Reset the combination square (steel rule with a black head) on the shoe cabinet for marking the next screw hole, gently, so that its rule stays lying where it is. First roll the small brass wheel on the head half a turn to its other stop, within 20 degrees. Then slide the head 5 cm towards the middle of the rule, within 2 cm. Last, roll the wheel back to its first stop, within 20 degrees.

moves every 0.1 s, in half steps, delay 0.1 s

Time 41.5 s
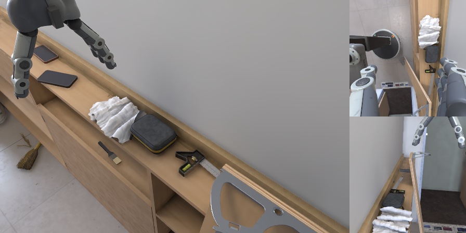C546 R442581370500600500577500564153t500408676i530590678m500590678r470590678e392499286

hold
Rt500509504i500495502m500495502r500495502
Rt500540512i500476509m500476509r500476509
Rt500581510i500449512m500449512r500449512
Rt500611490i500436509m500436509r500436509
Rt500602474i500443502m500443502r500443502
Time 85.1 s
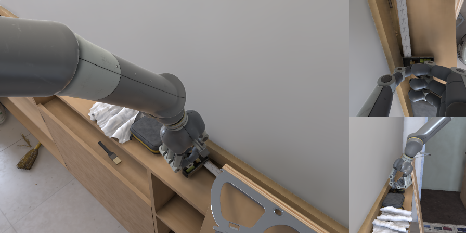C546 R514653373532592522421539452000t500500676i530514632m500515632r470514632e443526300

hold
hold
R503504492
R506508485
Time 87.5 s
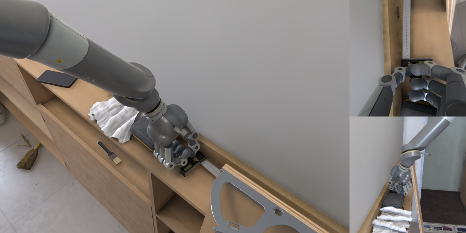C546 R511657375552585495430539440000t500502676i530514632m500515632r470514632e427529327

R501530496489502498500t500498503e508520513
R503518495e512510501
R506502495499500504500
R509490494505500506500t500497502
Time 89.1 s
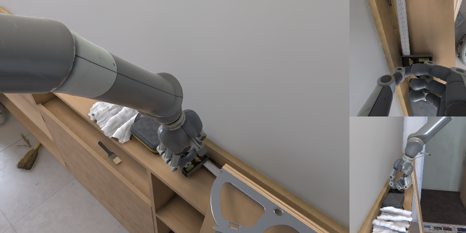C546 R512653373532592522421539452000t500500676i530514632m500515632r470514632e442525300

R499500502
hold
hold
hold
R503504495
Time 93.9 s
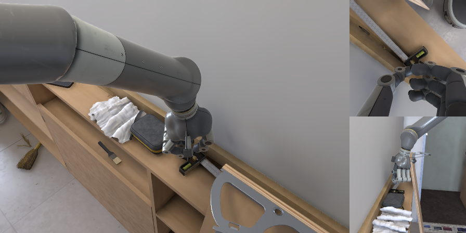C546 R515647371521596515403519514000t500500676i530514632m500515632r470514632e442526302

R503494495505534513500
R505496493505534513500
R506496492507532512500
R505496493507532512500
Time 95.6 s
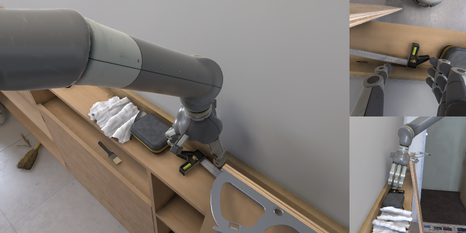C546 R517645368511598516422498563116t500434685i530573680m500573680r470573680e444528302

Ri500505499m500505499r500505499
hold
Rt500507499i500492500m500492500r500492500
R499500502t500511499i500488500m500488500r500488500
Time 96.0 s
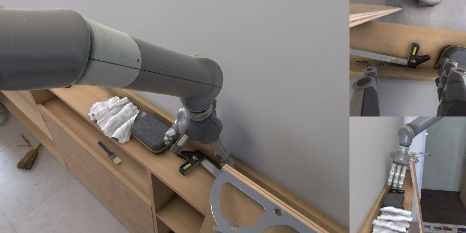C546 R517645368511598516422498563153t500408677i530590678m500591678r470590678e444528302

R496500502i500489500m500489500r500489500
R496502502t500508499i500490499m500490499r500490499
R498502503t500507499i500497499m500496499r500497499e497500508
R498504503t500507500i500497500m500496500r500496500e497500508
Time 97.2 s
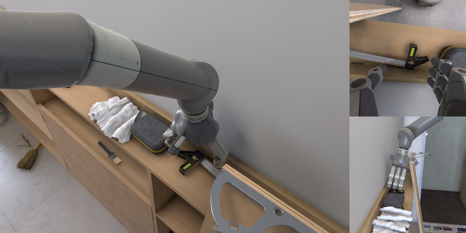C546 R515649370511598516422499563109t500434678i530567679m500566679r470566679e444529304

R498514503t500494498
R499514502
R497510501
R497506501r500501500
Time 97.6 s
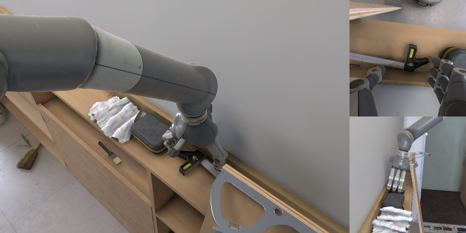C546 R515652370511598516422498563118t500429676i530570678m500570678r470569678e445530305

R500504500
hold
hold
hold
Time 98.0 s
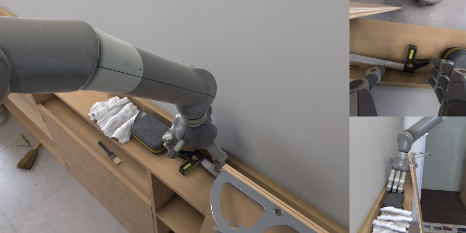C546 R515653370511598516422499563120t500428676i530570678m500570678r470570678e445531305

hold
R498508499
R498518496
R498522496
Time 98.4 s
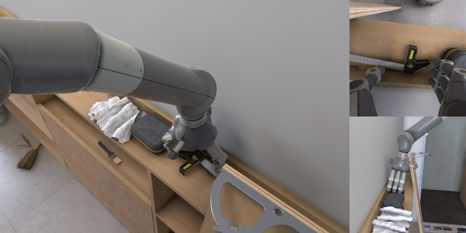C546 R515654370511598516422499563120t500428676i530570678m500570678r470570678e446531305

R498518499
R500514500
R500512500t500501500
R502508497t500505501i500498500m500498500r500498500
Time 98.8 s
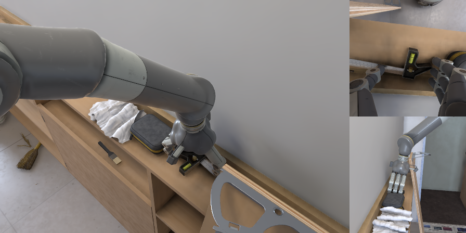C546 R515658370511598516422499563120t500427676i530570678m500571678r470570678e447533305

R503506495501498503500t500512502i500495501m500495501r500495501
R505506493t500517502i500492501m500492501r500492501
R506506492t500516501m500492501
R503508492502498504500t500513500i500495500m500493500r500495500
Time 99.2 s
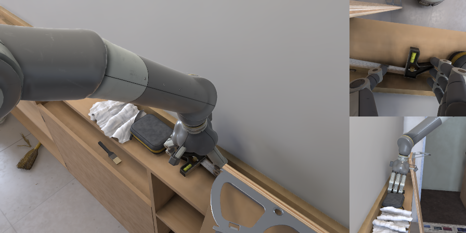C546 R516658369511598515422499562108t500436677i530565679m500567679r470564679e447533305

R502510494t500510500i500495500m500493500r500496500
R502510494502498504500t500509500i500495500m500493500r500496500
R502510494t500509500i500494500m500492500r500495500
R502510494502498504500t500509499i500494499m500492500r500494499
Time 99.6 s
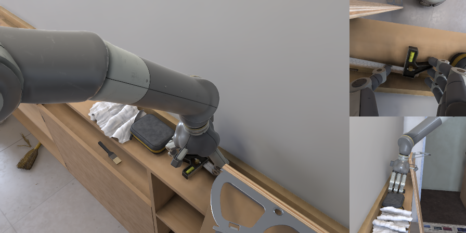C546 R517658368511598515421500561094t500445677i530560679m500562678r470559679e448533304

R502510494502496504500t500509499i500493499m500492500r500494499
R502510494t500509499i500493500m500492500r500494500
R502510494t500509500i500492500m500490500r500493500
R502510494502498504500t500503500i500495500m500493500r500496500
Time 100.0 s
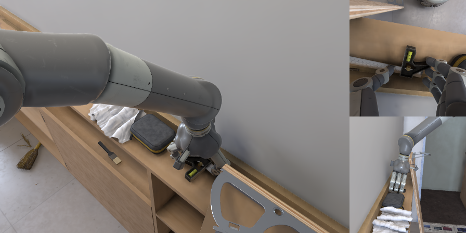C546 R518658367511598516420499559079t500453675i530553678m500555678r470552678e449533303

R502510494t500497501i500498500m500496500r500499500
R502510494501498506500t500492501m500499500r500502500
R502510494501496506500t500494501i500498500m500497500r500499500
R503510495
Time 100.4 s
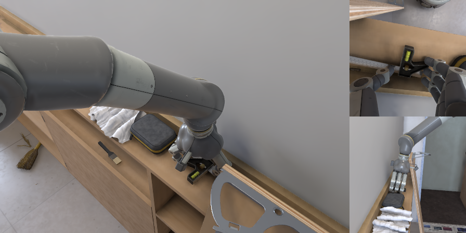C546 R518658366510598516419499558078t500451676i530550678m500552679r470550678e449534302

R505510493502498504500t500501500i500496500m500500499r500496500
R505510493502496504500t500506500i500498500m500498500r500498500
R503510492502496504500t500512499i500495500m500495500r500496500
R502510494502496504500t500516498i500494499m500492499r500494499
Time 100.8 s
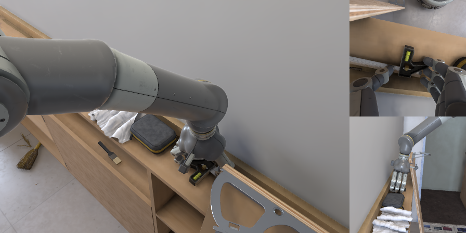C546 R519658365510598516417499556077t500451676i530548678m500552678r470547678e450534301

R501510496
Rt500512498i500492499m500489499r500492499
Rt500506500
Rt500502501i500495500
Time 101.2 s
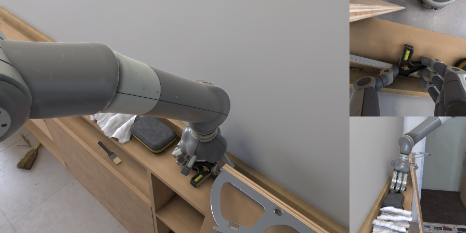C546 R520658364509598517416498555057t500465673i530541677m500545678r470540677e451535300

Rt500499502i500499501m500494500r500499500
R498508499501498503500t500498502i500502501m500495500r500501501
R499504497t500497501i500501500m500496500
R499498497t500497501
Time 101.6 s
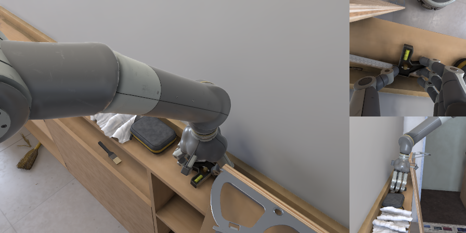C546 R520658364508598517416498554056t500465675i530538678m500544678r470538678e451535300

R498498499t500495501i500503500m500498500r500502500
Rt500491501i500507501m500502500r500506500
Rt500488501i500509501m500504500r500508500
R500500500i500509500m500504500
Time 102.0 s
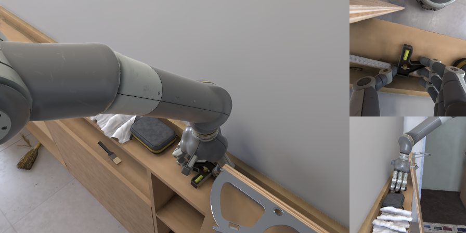C546 R520657364508598517416497554062t500459676i530541678m500544678r470542678e451535299

Rt500491500i500507500m500504500r500504500
Rt500495500i500505500
Ri500502500m500501500
R500498500t500499500i500499500
R500494500500502500500t500501500
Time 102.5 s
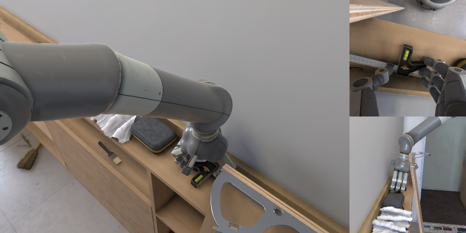C546 R520657364507598517416497554076t500449676i530549678m500548678r470547678e451535299

R500488500500504500500m500499500
R498478499500504500500
R497470501
R496466502
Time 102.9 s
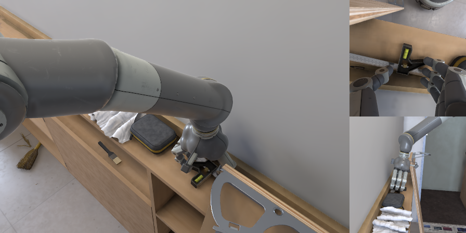C546 R520655364508598517417497556075t500450676i530548678m500548678r470547678e450533299

R498468503
R498480503
hold
hold
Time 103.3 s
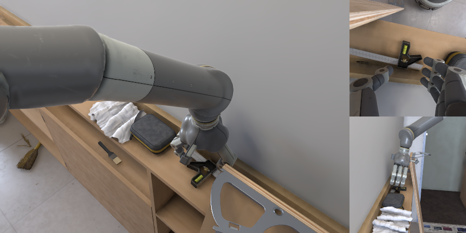C546 R519648365508598517417497556075t500450676i530548678m500548678r470547678e448530298

hold
Rt500501500
Rt500517503i500494503m500494503r500495503
Rt500543505i500483508m500484508r500484508
Rt500567497i500471510m500472510r500475510
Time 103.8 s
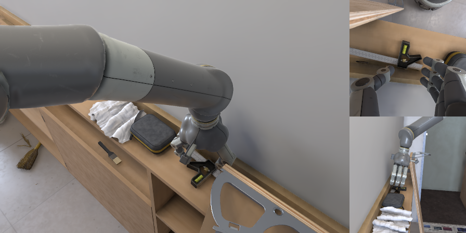C546 R519648365508598517417497556064t500458678i530545680m500545680r470545680e448531299

Rt500581480i500471507m500471507r500470507
Rt500563476m500479503
Rt500538480i500490500m500489500
Rt500520488i500493499m500480498r500497500
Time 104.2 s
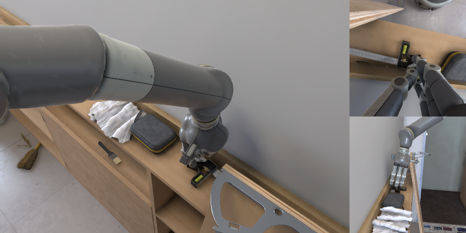C546 R519648365508598517417497556000t500521676i530517689m500536691r470517689e448531299

Rt500511492i500493496m500475494r500497497
Rt500501495i500491483m500468480r500493483
Rt500489499i500495461m500474458r500494461
Rt500477501i500507452m500479448r500505451
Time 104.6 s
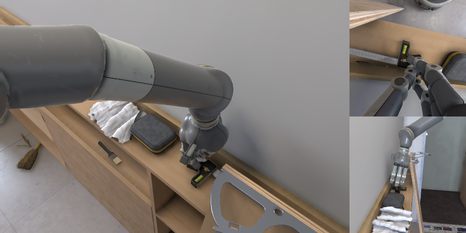C546 R519648365508598517417497556000t500520675i530503677m500533686r470505678e448531299

Rt500480502i500512464m500483453r500511463
Rt500484503m500484469
Rt500491500i500505494r500505494
Rt500495501m500500495
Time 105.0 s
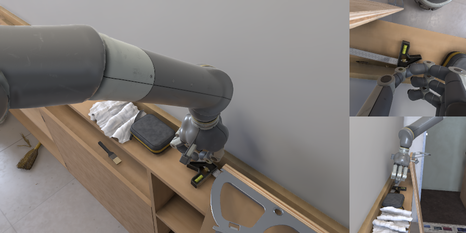C546 R519648365508598517417497556000t500502674i530512634m500517638r470513634e448531299

R500500500499498497500
R500502500494486491500t500499501i500501500m500498496
R499504502489476485500t500500501e483490522
R499506502486472481500t500501501
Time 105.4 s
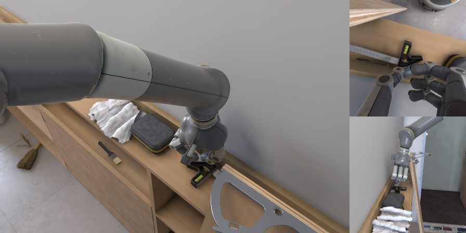C546 R519649365511598515413502550000t500498675i530514632m500516633r470514632e447530299

R499506502487470479500m500499500
R498506499486470481500
R499506502486470481500t500501500
R499506502486472481500t500501500m500499499
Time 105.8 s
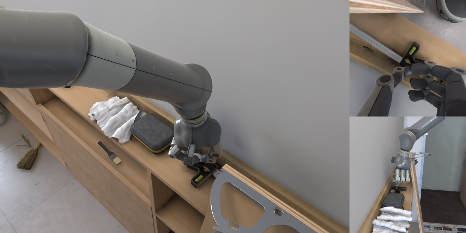C546 R519650365523597509406520528000t500499676i530514632m500516633r470514632e443528304

R499506502487472479500
R500506500487470479500
R497508501486470481500
R497508501486472481500
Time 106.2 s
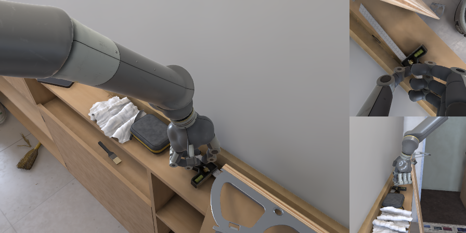C546 R520652365536593506407535503000t500500676i530514632m500515632r470514632e439526308

R499506502488474482500
R500504500493484488500
R498502499498494496500
R499502497
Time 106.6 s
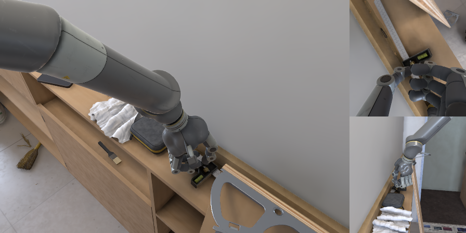C546 R520653365544589506412545486000t500500676i530514632m500515632r470514632e435525312

hold
R500500500
hold
R499500497500502500500
R500506493499512497500
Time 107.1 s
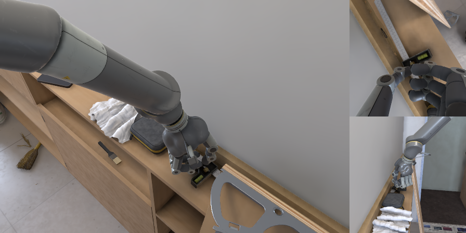C546 R520653365544590506412545486000t500500676i530514632m500515632r470514632e435525313

R498514489501520496500
R496524492501516496500
R498532496501506496500
R499536494502500497500
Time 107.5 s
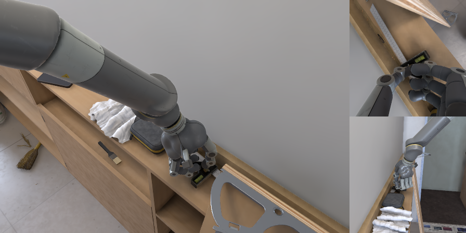C546 R520656364547588501412547495000t500500676i530514632m500515632r470514632e433526317

R498546492506500502500
R501544488511500505500
R502542487516500509500t500502501
R505542486519500511500
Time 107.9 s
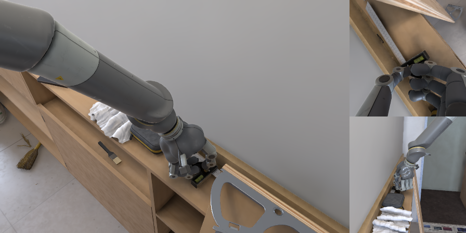C546 R520657363549587507413549498000t500498675i530514632m500515632r470514632e432526318

R505542486520500514500
R503540488515500513500t500503502
R503538488511498512500
R501538491509498508500t500504502
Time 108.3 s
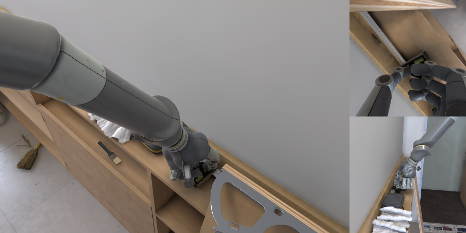C546 R520657362545587521411545505000t500498675i530514632m500515632r470514632e437524307

R501538491507500507500t500504502
R498538496507500507500
R498534496505500506500t500504501
R499526497
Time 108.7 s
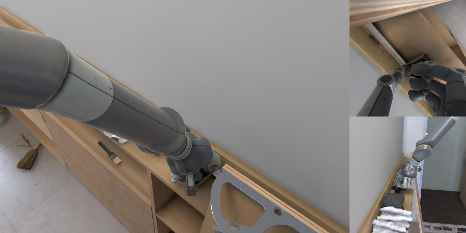C546 R521657361543586529410542508000t500499677i530514632m500515632r470514632e441524300

R501514498
R500500500t500502500
R501488503496500502500t500501500
R499486512486500500500t500502499
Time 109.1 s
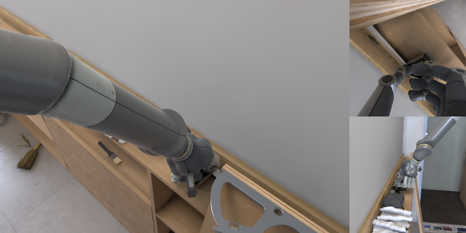C546 R521656360541586529409541509000t500500678i530514632m500515632r470514632e442524297

R496488519478500497500t500500498
R495494521473500496500e472504563
R495496521472500495500t500499499e473508564
R495494521472502495500e479512559
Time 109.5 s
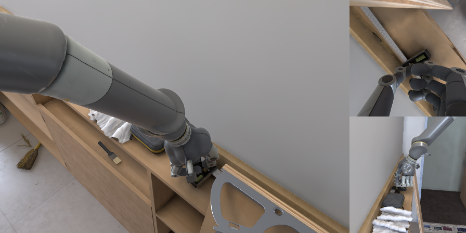C546 R520654363542589517410543502000t500502676i530514632m500515632r470514632e438524305

R496494517475502495500t500499500e483516549
R498496511485500497500e489510531
Re497504512
hold
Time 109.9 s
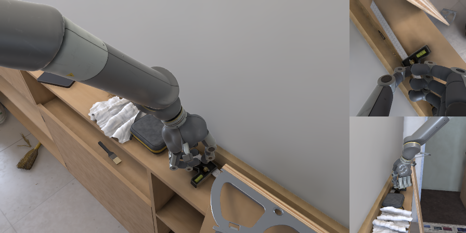C546 R520653367545589502411545495000t500501676i530514632m500515632r470514632e435526315

hold
R499500502
hold
R499500497498500499500
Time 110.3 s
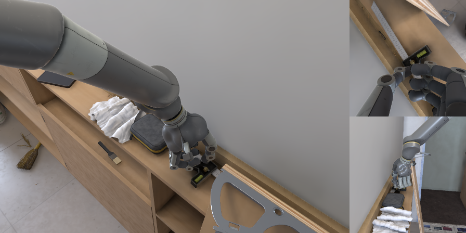C546 R520653367545589501411545495000t500500676i530514632m500515632r470514632e434526315

R497506486498500496500
R495516479497500493500
R494526484498500492500
R496534492500500493500
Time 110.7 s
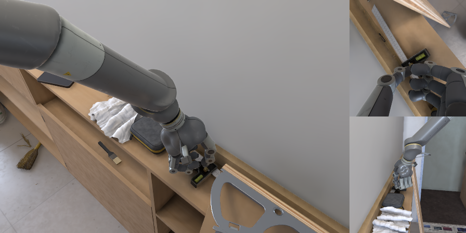C546 R519655364547588500412547494000t500500676i530514632m500515632r470514632e433526316

R499538494499500494500
R498548492
R501550491499500502500
R504550491t500503500
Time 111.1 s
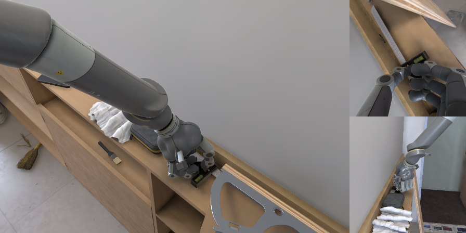C546 R519657364553585501415553494000t500498675i530514632m500515632r470514632e430527321

R507548490500500507500t500504500
R505546489504500512500t500504500
R506544487511502515500
R505542486519500515500t500505501
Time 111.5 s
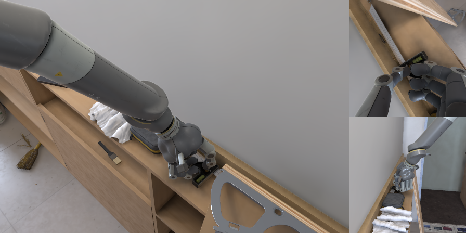C546 R519657363552585504415552495000t500496676i530514632m500515632r470514632e431526320

R505542486521500515500t500505501
R505542486520500516500
R505542486516500516500t500507500
R503540488513500513500t500507500
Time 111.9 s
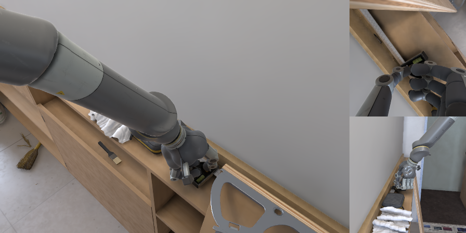C546 R520657362546587518412547503000t500497676i530514632m500515632r470514632e437524308

R501540491508500510500t500507500
R500540493507500507500t500507500
R497540493505500506500t500507499
R496538495505500506500
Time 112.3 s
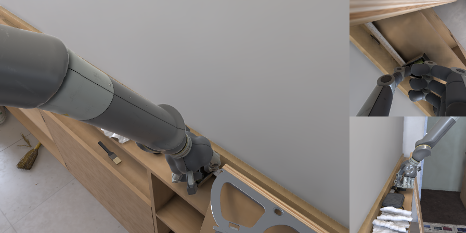C546 R521657361543586527410543507000t500499677i530514632m500515632r470514632e441524300

R498528496
R498516499t500506498
R500502500
R499490502492500504500t500505498
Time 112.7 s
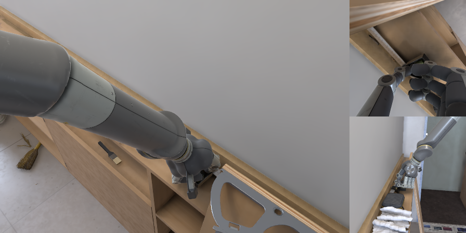C546 R521657360542585531410542508000t500500678i530514632m500515632r470514632e442524297

R499486509484500501500t500504498
R496488519478500497500t500499499
R494494523473500496500t500497500
R495496521472502495500t500496500
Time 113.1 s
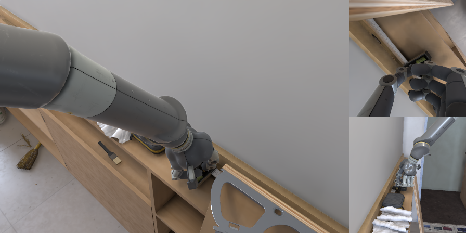C546 R521655362542588522409542504000t500504676i530514632m500515632r470514632e441524299

R496494519472502495500
R494494520475500495500
R497496512485500497500
hold
